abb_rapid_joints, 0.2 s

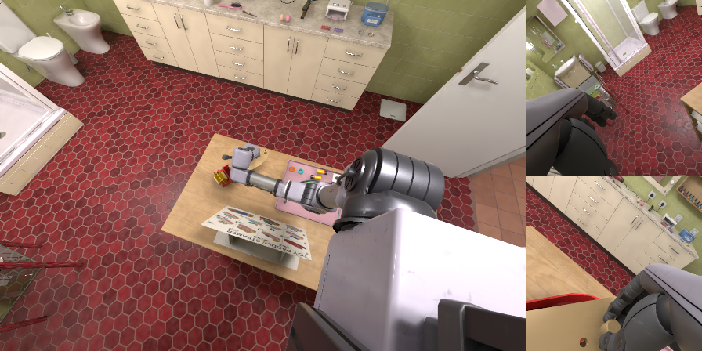R joints 2 13 80 -24 -79 87, 416 -470 152, 0 1 -100, 11 -99 -1, 12, tips 15 31 124, 21 58 126, 5 59 125, -12 43 55, -28 40 51. L joints 55 95 140 -73 98 -129, 242 294 698, 0 0 -100, -100 0 0, 96, tips 15 12 123, 26 -105 124, 5 -106 125, -16 -106 122, -40 -102 103. Torso joints 789. Base. Head -69 65. Camera 181 -56 980, 15 -39 -91, -94 -35 0
T_ROB_R: MoveAbsJ [2.3,13.1,80.3,-23.7,-79.0,87.4], vmax, fine, tool0;
T_ROB_R: g_MoveTo 12.4;
T_ROB_R: Set_thumb [15.0,31.3,124.4];
T_ROB_R: Set_index [21.4,58.1,126.4];
T_ROB_R: Set_middle [5.0,59.4,125.1];
T_ROB_R: Set_ring [-11.8,42.7,55.5];
T_ROB_R: Set_little [-27.7,40.0,50.6];
T_ROB_L: MoveAbsJ [54.9,94.5,140.4,-73.4,98.0,-129.2], vmax, fine, tool0;
T_ROB_L: g_MoveTo 96.0;
T_ROB_L: Set_thumb [15.0,12.0,123.1];
T_ROB_L: Set_index [25.9,-105.4,124.4];
T_ROB_L: Set_middle [5.0,-106.2,125.3];
T_ROB_L: Set_ring [-16.1,-106.4,121.7];
T_ROB_L: Set_little [-39.7,-102.0,103.2];
Set_torso [789.1];
Set_base [0.0,0.0,0.0];
Set_head [-69.2,65.3];

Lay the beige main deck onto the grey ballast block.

T_ROB_R: MoveAbsJ [9.7,12.5,69.1,-24.8,-72.5,84.9], vmax, fine, tool0;
T_ROB_R: g_MoveTo 0.2;
T_ROB_R: Set_thumb [21.7,70.0,105.4];
T_ROB_R: Set_index [19.4,35.6,116.3];
T_ROB_R: Set_middle [5.0,42.0,115.7];
T_ROB_R: Set_ring [-11.6,42.5,55.7];
T_ROB_R: Set_little [-27.5,39.8,50.8];
T_ROB_L: MoveAbsJ [55.0,94.4,140.4,-73.3,98.2,-129.2], vmax, fine, tool0;
